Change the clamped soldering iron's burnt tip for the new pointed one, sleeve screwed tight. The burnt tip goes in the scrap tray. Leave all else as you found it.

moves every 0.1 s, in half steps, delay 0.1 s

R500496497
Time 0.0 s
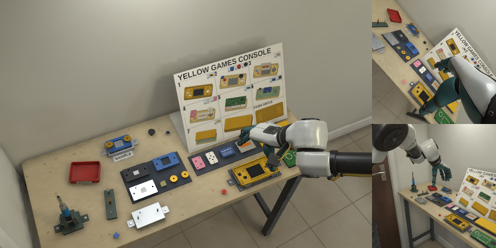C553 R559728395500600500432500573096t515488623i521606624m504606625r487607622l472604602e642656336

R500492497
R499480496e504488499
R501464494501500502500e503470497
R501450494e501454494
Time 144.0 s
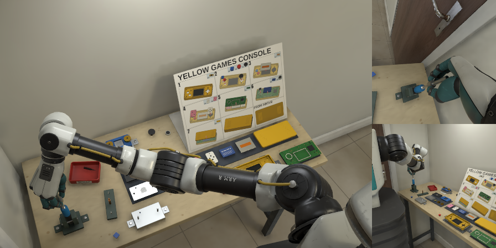C553 R421751369500600500470500405009t515534624i523558625m506558625r490543556l478542551e500713370

R503508497
R504508499
R504508499
R503508497
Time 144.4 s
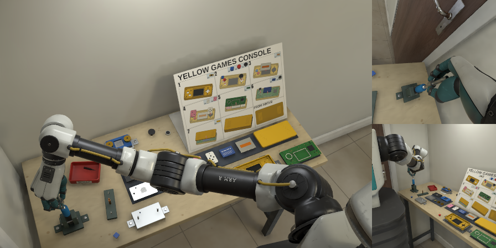C553 R421754369500600500470500405009t515534624i523558625m506558625r490543556l478542551e501713370

R503506497
R503506497
R503508497
R503508497
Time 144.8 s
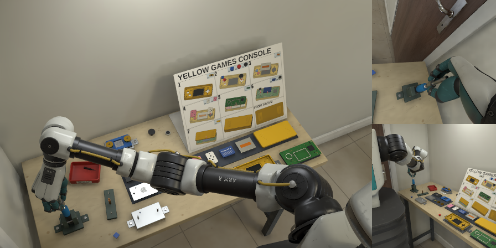C553 R421756369500600500470500405009t515534624i523558625m506558625r490543556l478542551e501714370

R503508497
R504506499
R504504499
R503500497
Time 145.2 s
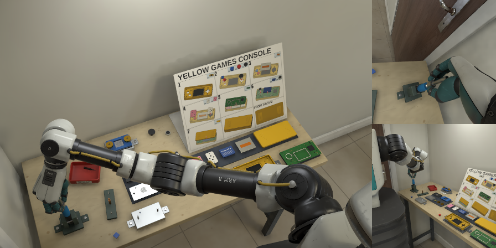C553 R421758369500600500470500405009t515534624i523558625m506558625r490543556l478542551e501714369

R503498497
R503498497
R504500499
R503500497
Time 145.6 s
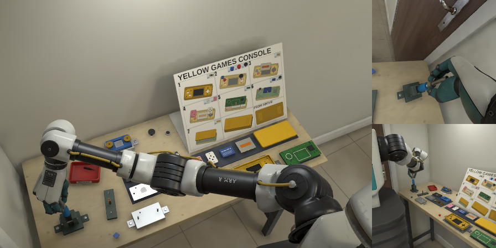C553 R421759369500600500470500405009t515534624i523558625m506558624r490543556l478542551e501714369

R503502497
hold
R503502497
R503494497
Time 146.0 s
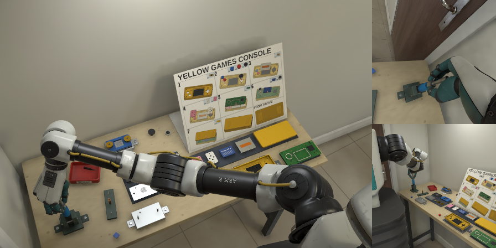C553 R421760369500600500470500405009t515534624i523558625m506558624r490543556l478542551e501714369

R503490497
hold
hold
hold
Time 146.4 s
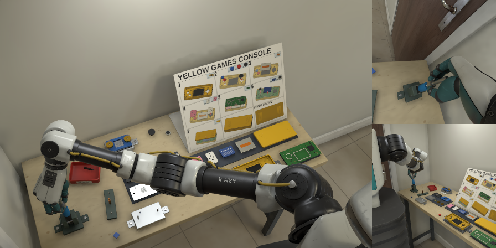C553 R421759369500600500470500405009t515534624i523558625m506558624r490543556l478542551e501714369

hold
Rt501509498m500497499
Rt500507499i499496499m500498500
hold
R504496499500504500500t500509497i499495498m500497499
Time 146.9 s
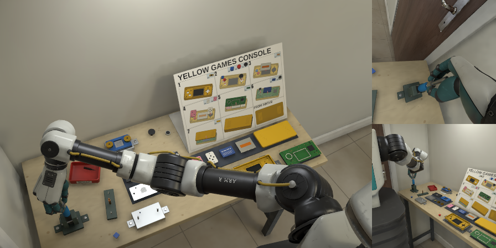C553 R421759369500600500470500405010t515533625i523558625m506558625r490543556l478542551e501714369

R506498501500516500500m500496498
R504498502500532500500
R504500502500550500500
R504498499500564500500
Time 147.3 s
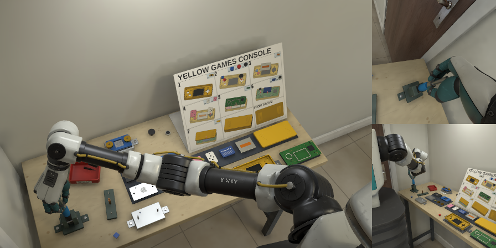C553 R421759370500600500451500413009t515534624i524558625m506558625r490543556l478542551e507721373

R504500499500576500500t500510497i499493498
R503500497500582500500t501511497m500494498
R503500497500584500500t501513496i498492497
R503498497501584502500
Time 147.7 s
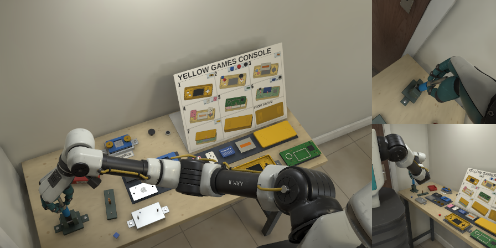C553 R422760369500600500413500451009t515534624i524558625m507558625r490543556l478542551e518732376

R503498497501586502500i498492497m499493497
R503500497500586500500
R502500499500584500500
R502502499500584500500
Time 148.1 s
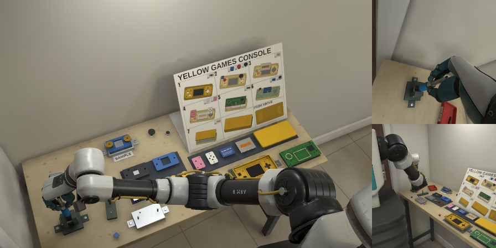C553 R422760369500600500400500508009t515534624i524558625m506558625r490543556l478542551e521739367

R502500499502586499500
R502500499500586497500
R502500499500586497500
R503502497502584499500
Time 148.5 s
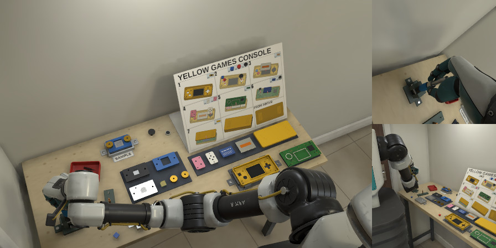C553 R421760369500600499422500563009t515534624i523557625m506557625r490543556l478542551e516740352

R503500497502584499500
R503500497502558499500
R503500497500528497500
R504500499
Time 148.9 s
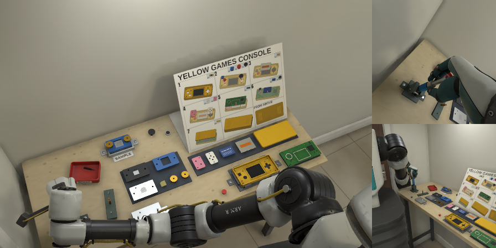C553 R421760369500600500454499589009t515534624i523557625m506557625r490543556l478542551e511736344

hold
hold
R503500497500496500500t500508498i499496499m500497499
R503500497500484500500t500501500i500499500m500499500
R504500499499450498500t500498500i500502500m500502500
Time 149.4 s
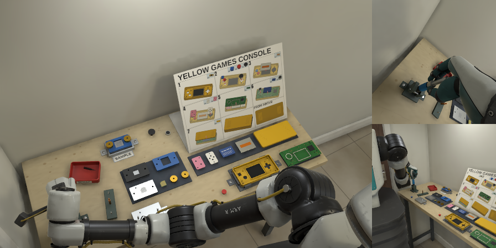C553 R421760369499600500452499588009t515534624i524558625m506558625r490543556l478542551e511736344

R504500499499414498500t500496500i500504500m500504500
R504500499500394500500t500493500i500508500m500509500r500499501l500499501
R503496497500388500500t500493500i500508500m500510500r500498504l500500503
R503492497500386500500t500497500i500505500m500506500l500499504
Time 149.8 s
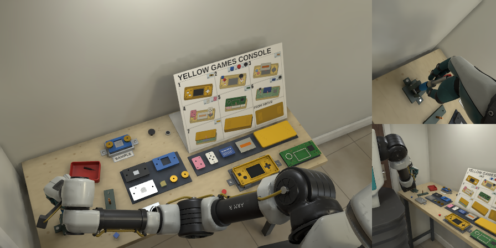C553 R422761369500600500412500548021t515528624i524564625m506564625r490542557l478541552e519741358

R502492499498386501500m501502500r500499507l501497504
R502492499498390501500l501498505
R502492499498392501500m500499500r500500504
R502492499498394501500r500500502
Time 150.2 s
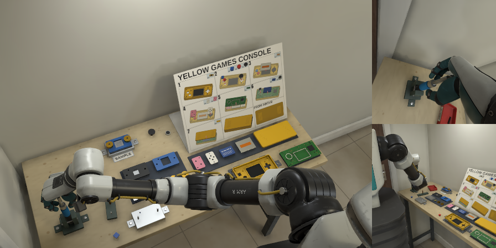C553 R422761369501600501404501473027t515526624i524568625m507568625r490540564l479539557e520734374

R500492500496396501500r500500502l500500501
R500492500496406501500l500500501
R502492499498418501500
R502494499498428501500
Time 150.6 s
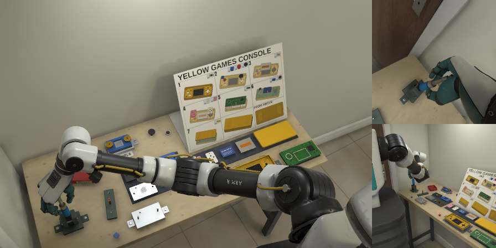C553 R422760370501600500442501419026t515526624i524568625m506567625r490541566l478539559e508723373

R503492497498444501500
R505492496500470500500
hold
hold
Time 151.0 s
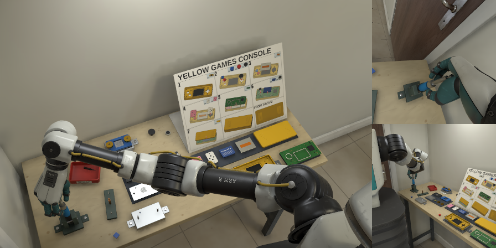C553 R421760370500600500470500405026t515526624i524568625m506567625r490541566l478539559e501714369

hold
Rt500504500i500496500m500496500
Ri500495500
Rt500504500i500495500m500496500
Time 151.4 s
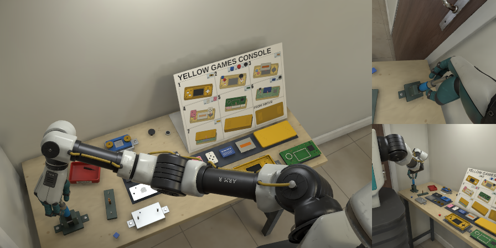C553 R422760370500600500470500405022t515528624i524566625m506565625r490541566l478539559e501714369

Rt500504500i500495500m500496500
Ri500495500m500496500
Rt500504500i500495500m500496500
R503496497t500504500i500499500m500496500
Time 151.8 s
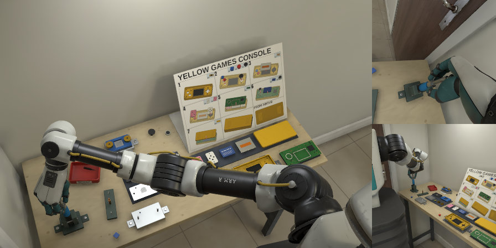C553 R422760370500600500470500405012t515533624i524560626m506560625r490541566l478539559e501714369

Rt500501500i500498500m501500500
Rt500506498i499496499m500498499r500500499l501500499
Rt501511496i499493497m500496497r500500497l501500497
R504496499498502501500
R504496499500522500500t501511497i499493498m500494498r500500497l501500497
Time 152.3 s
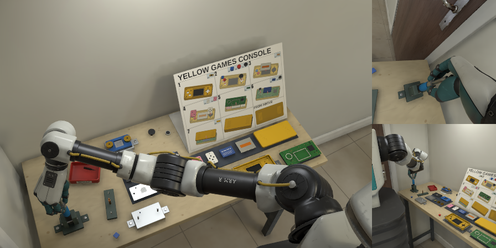C553 R421760370500600500470500405009t515534624i524558625m506559624r490541564l479539557e501714369

R504496499501548502500r500500497l501500498
R504494499501562502500r500500497l500500498
R504496499500574500500t502512496i498493498r500500497l500500498
R503498497500588500500t502514496i498492497m499493497r500500497l500500498
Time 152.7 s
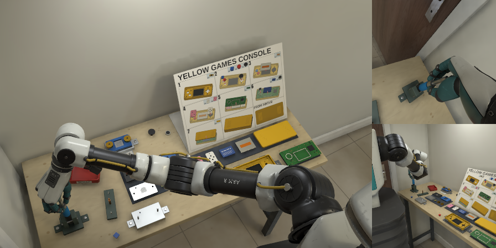C553 R422760370501600500435501424009t515535624i525558626m507559625r490540560l479539554e512726375

R503496497500598500500t502515495i498491497m499492497l500501498
R503496497498604501500r500501497l500501498
R503498497498606501500
R502498496501610502500l500501499
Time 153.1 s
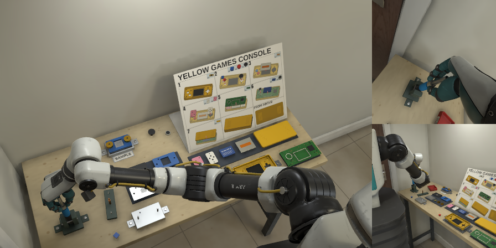C553 R422760369500600499401500484008t515535624i525558626m506558625r490541557l479540552e521737372

R502496496502612499500t503514495r499501499
R502496496502612499500
R502498499502614499500
R502498499502614499500r500502499
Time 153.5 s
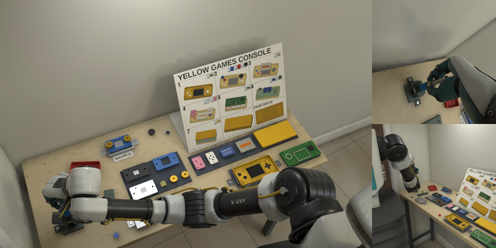C553 R422760369500600499419500558008t516535624i525557626m506558625r490542556l478541551e517740353

R502496496502600499500
R502496496502560499500
hold
hold
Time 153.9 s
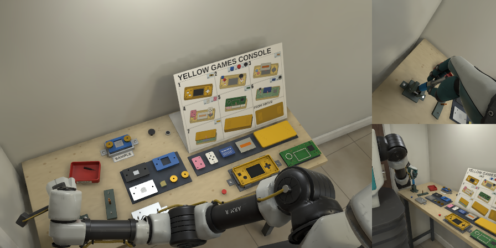C553 R422760369499600500453500588008t516535624i525557626m506558625r490543556l478541551e511736344

R503496497500496500500t501511497i498494498m500495498
R503496497500486500500t500505499i499497499m500498499
R503498500500452500500t500499500i500501500m500501500
R503498500499416498500t500497500i500502500m500502500
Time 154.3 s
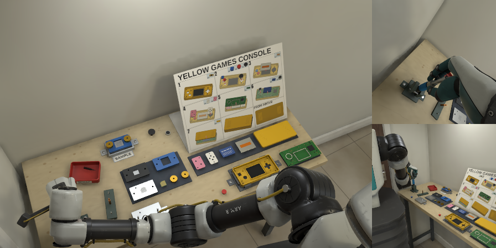C553 R422760369500600500442500581010t516534624i525558626m506558625r490543556l478541551e513738346

R504496499500394500500t500496500i500504500m500505500
R504496499500390500500t500492500i500510499m500509500r500499502l500499502
R502496499500388500500t500494500i499509499m500509500r500498506l500499503
R502496499498388501500t499497500i499505500m501505500r500499504
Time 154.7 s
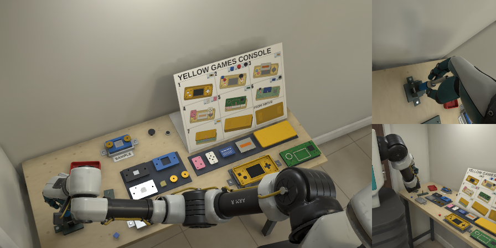C553 R422760369501600501402501520026t516527624i525567625m506567625r490542558l478540553e520740363

R502494499498390501500m501501500r500497504l501499505
R503494500498392501500i500499500r500498504
R501492502498396501500i500499500m500499500l501499504
R501494502497398500500l500500502
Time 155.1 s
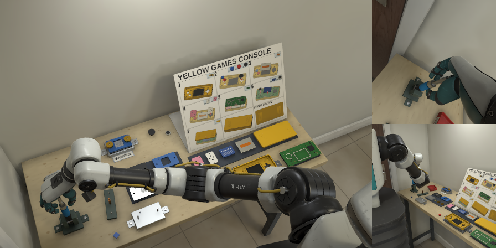C553 R422760369500600501415501448027t515526624i524568625m507568625r490540564l479539558e518732376

R502494499497408500500r500500502
R502494499497420500500l500500501
R502496499500430500500
R503494497500444500500r500501501
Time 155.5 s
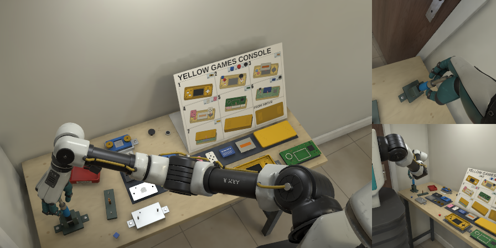C553 R421760370500600500457500410026t515526624i524568626m506567625r490540566l479539559e505719372

R505494496500468500500
hold
hold
hold
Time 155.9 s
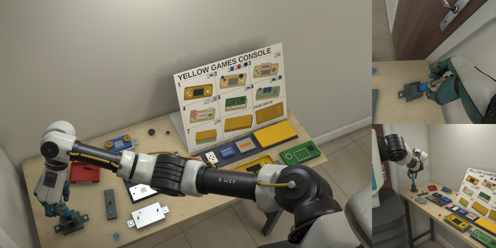C553 R422760370500600500471500404026t515526624i524568626m506567625r490540566l479539560e501714369

Rt500505500i500495500m500495500
hold
Rt500505500i500494500m500495500
Rt500504500i500494500m500495500
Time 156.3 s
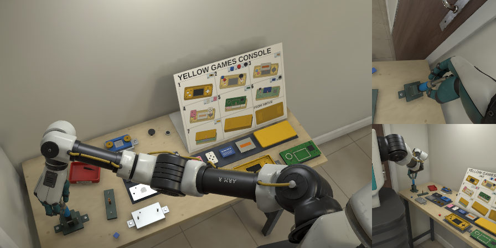C553 R421760370501600500470500404017t515531624i524562626m506563625r490540566l479539560e501714369

Rt500504500i500494500m500495500
Rt500505500i500498500m500495500
Rt500503499i499497499m500499499
Rt501509497i499495498m500497498r500500498l500500499
Rt501511496i499493497m499495497r500500497l501500497
Rr500500497
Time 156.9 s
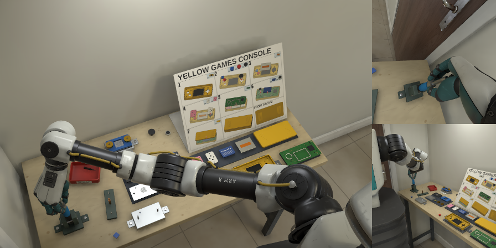C553 R421760370501600500470500404011t515534624i524559626m507559625r490540565l479539559e501714369

R503494497498504501500i498493498m500494498r500500497l501501497
R503494497501524502500t502510497m500494498r500500497l501500497
R504496499501548502500r500500497l500500498
R504496499500562500500t501511497r500500497l500500498
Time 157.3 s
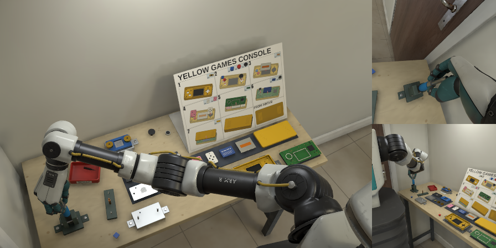C553 R421760370500600501461501408010t515534624i524559626m506558625r490540561l479539555e506720372

R504496499498572501500t501513496i499492498r500500497l500500498
R503496497500588500500t501514495i499491497m500493497l500501498
R503496497500600500500t502515495i498491497r500501498l500501498
R503496497500604500500
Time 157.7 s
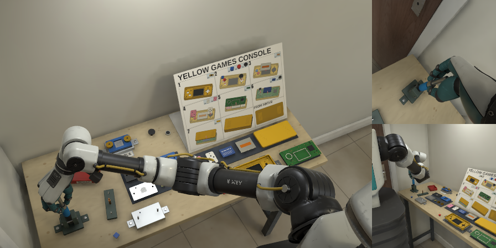C553 R422760370500600500419501442009t515535624i525558626m506559625r490540558l479540553e518732376

R503496497500608500500l500501499
R503496497500610500500r499501499
R503496497500612500500
R503496497502614499500
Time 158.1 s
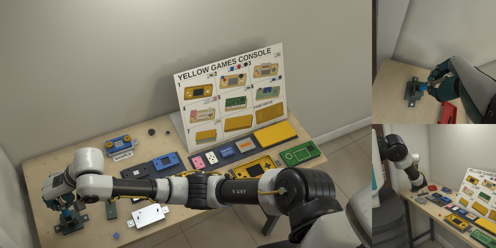C553 R422760369500600499401500513009t515535624i524558626m506559625r490541557l478541551e521740363

R503496497502614499500r500502499
R503498497502612499500
R503496497502600499500
R503496497502560499500
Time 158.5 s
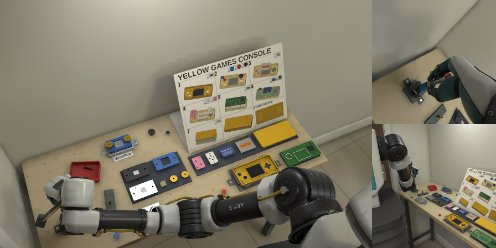C553 R422760369499600499439500579009t515535624i524558626m506558625r490543556l478541551e512738346

hold
R504496499502504499500
hold
hold
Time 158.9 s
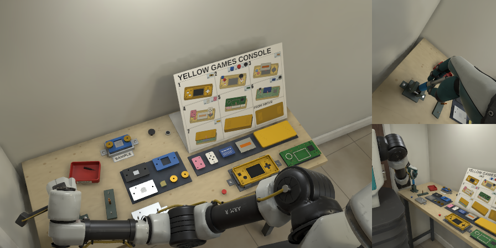C553 R422760369500600500454500589009t516535624i524558626m506558625r490543556l478541551e511736344

R503496497500496500500t500513496i498492497
R503496497500486500500t500506498i499496499m500497499
R503496500499450498500t500499500i500501500m500501500
R503496500499414498500t500497500i500503500m500503500
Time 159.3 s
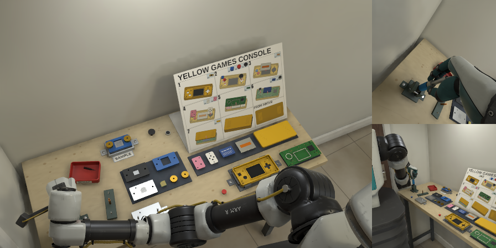C553 R422760369500600500447500585010t516534624i524559626m506558625r490543556l478541551e513738346

R503496500500394500500t500496500i500504500m500505500
R504496499498388501500t499492500i500509499m500509500r500499502l500499502
R502496499498388501500t499494500i500507499r500498506l500499503
R502496499498388501500t499497500i500504500m500504500r500499504
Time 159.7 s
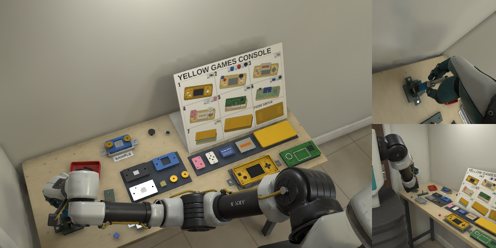C553 R422760370501600500404501529023t515528624i524566625m506566625r490542557l478541552e520740363

R502494499498390501500r500497504l501499505
R502494499498394501500r500498504
R502492499498396501500l501499504
R502494499498396501500l500500502
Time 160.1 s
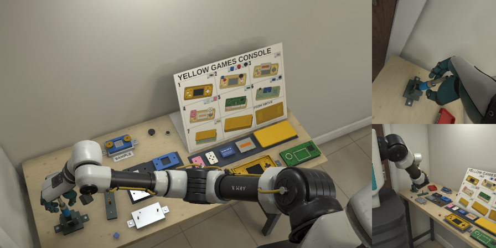C553 R422760370501600501410501456027t515526624i524568626m506568625r490539563l479539558e518732375

R502494499497406503500r500500502
R502494499497420500500r500501501l500500501
R502494499499430498500r500501501
R502492496498444501500
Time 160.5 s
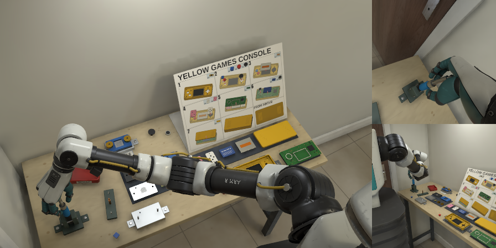C553 R422760370500600500452501412027t515526624i524568626m506568625r490540565l479539559e505719372

R503494495498468501500
hold
hold
R504494499
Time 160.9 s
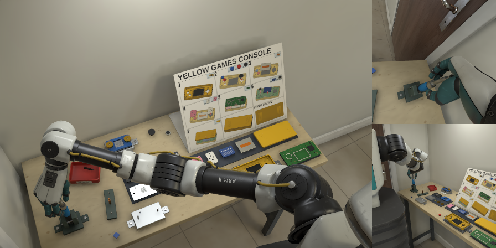C553 R421760369500600499471499404027t515526624i524568626m506568625r490540566l479539560e501714369

Rt500504500i500494500m500495500
hold
Rt500504500i500493499m500495500
Rt500504500i500493499m500495500
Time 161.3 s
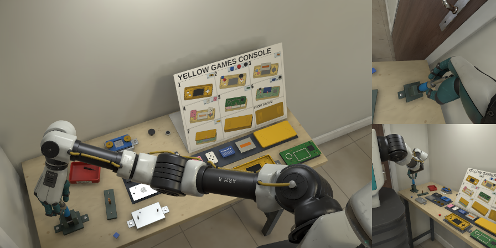C553 R422760370500600500471500404019t515530624i524563626m506564625r490540566l479539560e501714369

Rt500504500m500495500
Rt500504500i499500500m500495500
R504496499501504502500t500499500m500495500
R503496500501524502500t501504499i499497499m500498499
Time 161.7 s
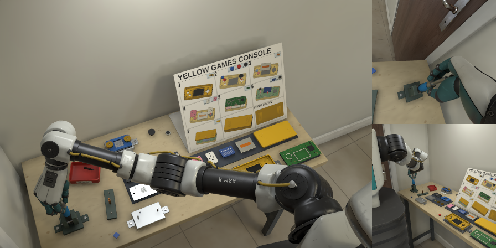C553 R421760369500600500470500404012t515532625i524560625m507559626r490540566l479539560e501715369

R504498502500548500500t501510497i499493498m499496497r500500497l500500498
R506498501500562500500t501513496i499492498m499495497l501500497
R504496499500574500500t501514496i498492498m499494497r500500497
R504496499500588500500t502514496i498490497m500493497r500500497l501501497
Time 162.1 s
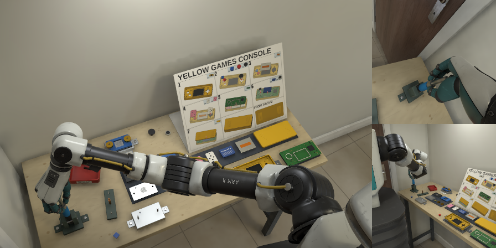C553 R422760370500600500441500419010t514534624i524559626m506559625r490540563l479539557e512726375

R503496497500600500500r500500497
R505498496500604500500t502513496r500500497l500500498
R505498496500606500500r500500497l500500498
R503498497500608500500
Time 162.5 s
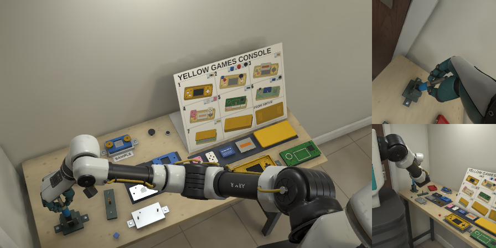C553 R422760369500600500403500475009t514535624i524559626m506559625r490540560l479540555e521737372

R503498497500612500500r500501498l500501498
R502498496502614499500
R502498496502614499500
R502498496502614499500r499501499l500501499
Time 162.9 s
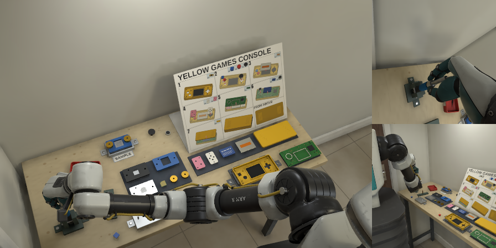C553 R422760369500600499413500550009t514535624i524559626m506558625r490541557l479541552e517740354

R502498496502600499500
R503498497503560497500
R503498497t503513495r500501499l500500499
Rt502510497i498493498m500495498
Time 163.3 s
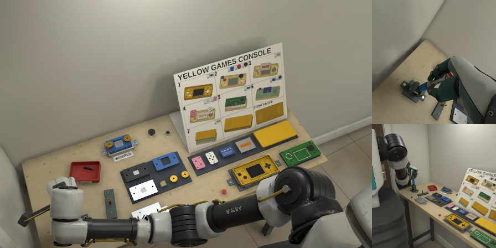C553 R422760369499600500453500588009t514534624i524558626m506558625r490542557l478542552e511736344

Rt502509497m500496498r500501499
Rt502508498i499494498
R503498497500498500500t501504499i500497499m500498499
R503498497500492500500t500499500i500500499m500501500
